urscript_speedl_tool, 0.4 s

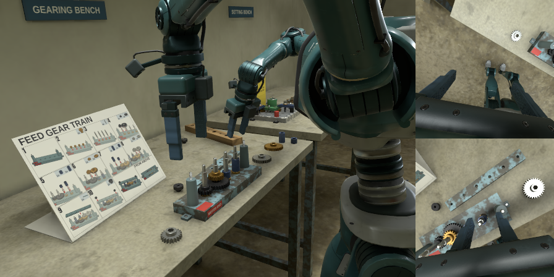R 75 325 1075, -22 94 25, 78 1 62, 44. L -44 185 576, 0 100 0, 32 0 95, 110. Base. Camera 492, -2 30 95, 100 6 0

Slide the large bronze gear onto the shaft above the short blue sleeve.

speedl(in_tool([0.064, 0.214, 0.053, -0.03, -0.24, 0.16]), a=5) # right
rq_move(153) # right
speedl(in_tool([0.000, 0.000, 0.000, 0.00, 0.00, 0.00]), a=5) # left
rq_move(0) # left
set_base([0.000, 0.000, 0.000])
